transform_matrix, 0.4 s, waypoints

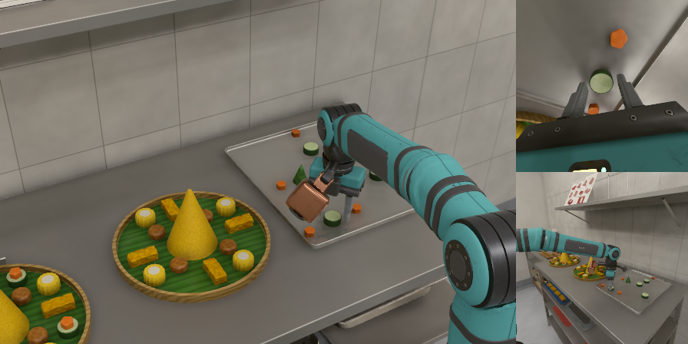R 653 -56 31, 0 0 -100, -71 -71 0, 50. Base. Camera -423 566 1023, 75 -31 -58, -37 -93 2
matrix: 0.707 -0.707 -0.003 0.653 -0.707 -0.707 0.000 -0.056 -0.002 0.002 -1.000 0.031; gripper: 0.050
base: 0.000 0.000 0.000

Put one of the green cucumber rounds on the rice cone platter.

matrix: 0.707 -0.707 -0.002 0.652 -0.707 -0.707 0.001 -0.057 -0.002 0.001 -1.000 0.022; gripper: 0.044
